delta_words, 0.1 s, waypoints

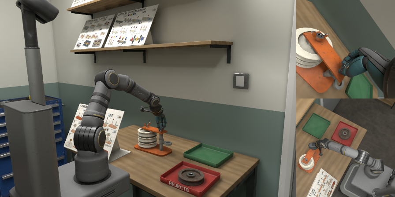R 64 421 1314, 0 100 0, 55 0 83, 14, tips 12 26 105, 18 52 105, 3 53 105. Base. Camera 574, 0 18 98, 100 2 0

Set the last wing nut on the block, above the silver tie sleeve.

R up 1 tipaway 0 close 2t500500500 B500500500
